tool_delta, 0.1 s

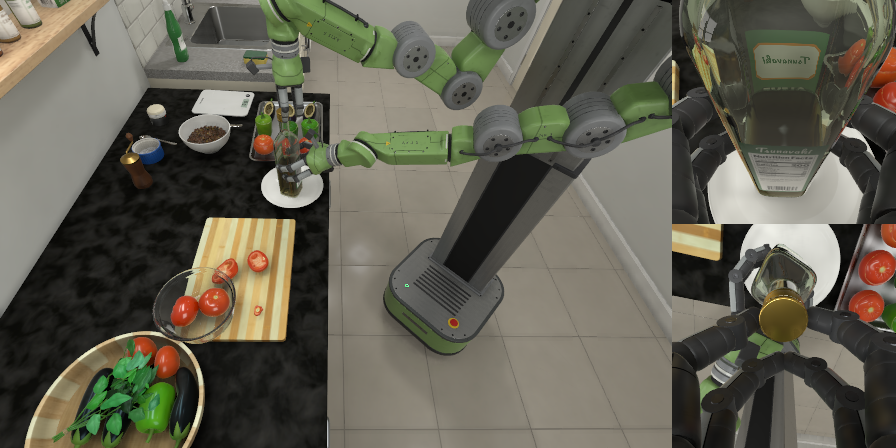R -96 500 755, 1 100 0, -24 0 97, 25, tips 19 -20 146, 18 21 146, -18 5 145, -18 -5 145. L -116 670 750, -85 46 27, 30 0 95, 54, tips 19 35 146, 18 -35 146, -18 -35 146, -18 36 146. Camera 791, 3 79 62, 100 -4 0

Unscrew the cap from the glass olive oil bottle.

R500501499500500490485t499526488i500464482m500467477r500533477 L497500500500500500485t500473493i500539486m500539485r500460485
